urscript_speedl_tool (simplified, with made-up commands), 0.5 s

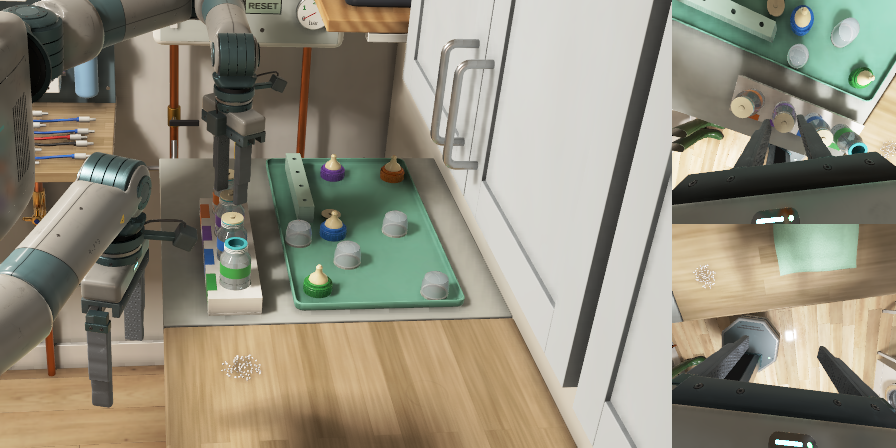R -212 869 1095, 0 100 0, -12 0 -99, 128. L -117 928 1678, 0 100 0, 63 0 -78, 49. Base. Camera 1052, 4 51 86, 100 -8 0

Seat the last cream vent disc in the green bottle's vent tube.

right: speedl(in_tool([0.000, 0.000, 0.000, 0.00, 0.00, 0.00]), a=5)
right: rq_move(0)
left: speedl(in_tool([0.063, 0.004, -0.040, -0.01, 0.00, -0.02]), a=5)
left: rq_move(157)
set_base([0.000, 0.000, 0.000])
